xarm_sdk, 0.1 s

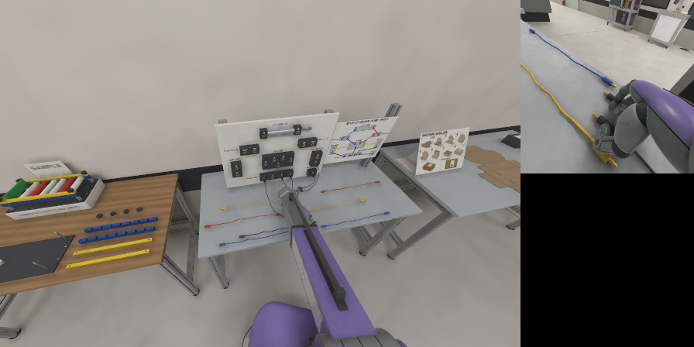R 651 33 7, 34 -30 -89, -70 -72 -3, 11, tips 17 27 104, 17 70 105, 6 36 86, -9 31 78, -18 32 70. Base. Camera 35 189 920, 70 15 -70, 21 -98 0
arm.set_servo_cartesian([650.8, 33.5, 6.5, -178.0, -26.9, -45.1])
arm.set_gripper_position(103)
arm.move_thumb(16.6, 26.6, 103.9)
arm.move_index(17.3, 69.8, 105.4)
arm.move_middle(6.2, 36.0, 86.2)
arm.move_ring(-9.1, 31.0, 78.1)
arm.move_little(-18.3, 32.2, 69.7)
base.move(0.0, 0.0, 0.0)

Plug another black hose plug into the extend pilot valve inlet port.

arm.set_servo_cartesian([644.1, 41.9, 24.4, -179.9, -27.0, -44.2])
arm.set_gripper_position(100)
arm.move_thumb(9.9, 26.9, 103.9)
arm.move_index(17.0, 69.7, 104.8)
arm.move_middle(6.1, 36.2, 86.5)
arm.move_ring(-9.2, 30.8, 77.5)
arm.move_little(-18.0, 32.5, 70.4)
